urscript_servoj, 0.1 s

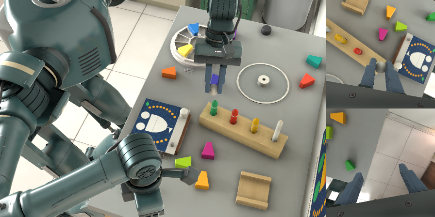R joints 115 74 -94 114 -76 103 9, 382 -344 962, 4 2 -100, 53 -85 1, 72. L joints 100 35 -88 111 101 -69 0, 420 19 928, 9 -42 -90, -97 -23 1, 19. Torso joints 267. Base. Camera 537 -687 1830, -19 55 -82, 94 33 -1
servoj([2.0158, 1.2971, -1.6492, 1.9817, -1.3284, 1.7968, 0.1507]) # right
rq_move(88) # right
servoj([1.7407, 0.6167, -1.5274, 1.9373, 1.7611, -1.2078, -0.0083]) # left
rq_move(210) # left
set_torso([0.267])
set_base([0.000, 0.000, 0.0000])

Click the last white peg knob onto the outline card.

servoj([1.6930, 0.4953, -1.5491, 1.9252, 1.7308, -1.1639, -0.0587]) # left
rq_move(236) # left
